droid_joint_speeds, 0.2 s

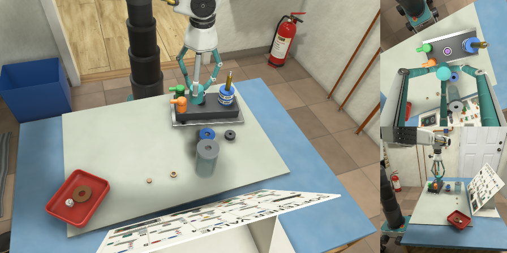R joints 87 14 -100 82 -92 79 -147, 503 69 963, 0 0 -100, 82 58 0, 35, tips 0 -24 199, 21 12 199, -20 12 199. Torso joints 464. Base. Camera 1054 -147 1484, -61 23 -76, 30 95 5

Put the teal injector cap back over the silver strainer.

[-0.02, -0.08, -0.01, 0.04, -0.03, -0.01, -0.08, 0.88, 0.000, 0.000, 0.000, 0.000, 0.000, 0.000, 0.000, 0.000, 0.000, 0.000, 0.000, 0.000, 0.00]
